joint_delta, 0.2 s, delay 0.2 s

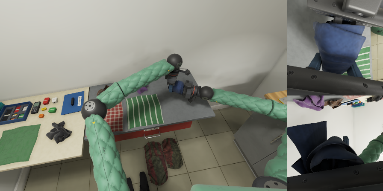R joints 68 67 -71 123 -108 1 -174, 755 -177 945, 59 81 4, -81 59 -6, 11. L joints 99 11 -86 87 -82 96 -49, 761 -173 928, 0 0 -100, -81 59 0, 50. Torso joints 450. Base. Camera 145 148 1645, 64 -13 -75, -28 -96 -7

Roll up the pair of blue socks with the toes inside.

R523515471506387486619501 L500500500499501501500499 B500500500
